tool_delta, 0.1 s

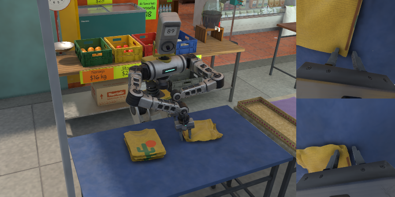R 250 1069 1456, 17 99 2, -98 17 -14, 40. L 228 1070 1615, 18 98 -3, -98 17 -14, 40. Base. Camera 1091, 1 48 88, 100 -2 0

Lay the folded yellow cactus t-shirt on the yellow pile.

R500501505500500500500 L500501505500500500500 B500500500
